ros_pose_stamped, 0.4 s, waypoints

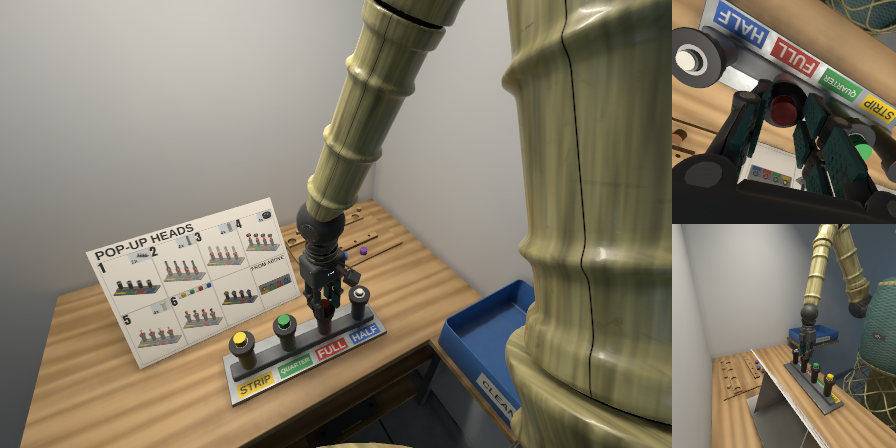R 520 -163 159, 0 0 -100, -28 96 0, 33. Base. Camera 129 -32 712, 72 -30 -63, -38 -93 0
pose: {position: {x: 0.5199, y: -0.1625, z: 0.1588}, orientation: {x: -0.144, y: 0.990, z: 0.002, w: 0.002}}
gripper: {position: 0.0333}
base: {forward: 0.0000, left: 0.0000, turn_left: 0.000}

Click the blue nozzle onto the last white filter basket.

pose: {position: {x: 0.5206, y: -0.1624, z: 0.1647}, orientation: {x: -0.144, y: 0.990, z: 0.001, w: 0.000}}
gripper: {position: 0.0385}
base: {forward: 0.0001, left: 0.0000, turn_left: 0.000}
